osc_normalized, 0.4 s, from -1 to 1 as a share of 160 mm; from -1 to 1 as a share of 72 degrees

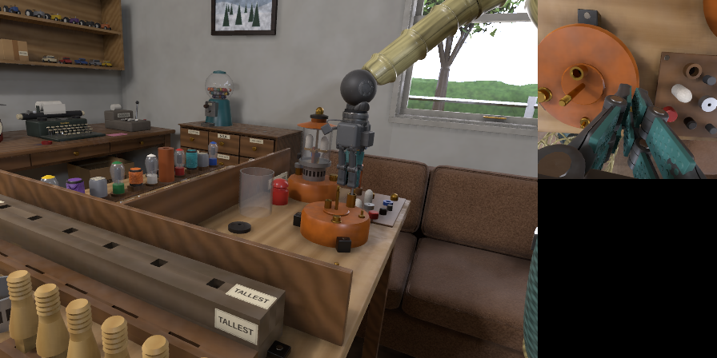R 609 -101 122, -1 0 -100, 4 -100 0, 5. Camera 171 701 358, 64 -72 -27, -74 -68 5

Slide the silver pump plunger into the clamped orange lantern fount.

[-0.002, 0.002, -0.043, 0.000, 0.000, 0.000, 1.00]
